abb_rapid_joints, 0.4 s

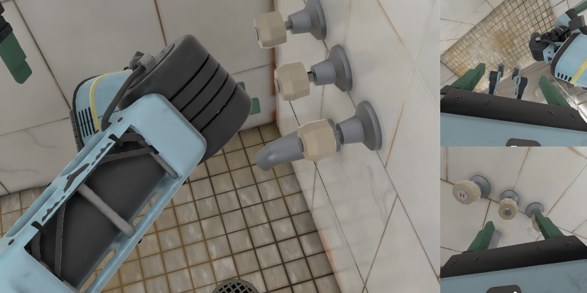R joints 131 6 -139 94 35 -115 112, 619 -216 652, 70 -72 -6, -55 -58 60, 83. L joints 126 13 -64 110 95 -115 98, 432 21 826, 0 0 -100, 0 -100 0, 110. Torso joints 182. Camera 195 -495 1345, 41 33 -85, 50 -86 -9
T_ROB_R: MoveAbsJ [130.9,6.1,-138.8,93.9,35.3,-114.9,112.0], vmax, fine, tool0;
T_ROB_R: g_MoveTo 83.0;
T_ROB_L: MoveAbsJ [125.6,12.8,-63.8,110.4,94.6,-115.2,97.6], vmax, fine, tool0;
T_ROB_L: g_MoveTo 110.0;
Set_torso [181.7];

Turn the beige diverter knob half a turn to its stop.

T_ROB_R: MoveAbsJ [129.4,2.5,-141.9,88.8,35.3,-114.7,113.4], vmax, fine, tool0;
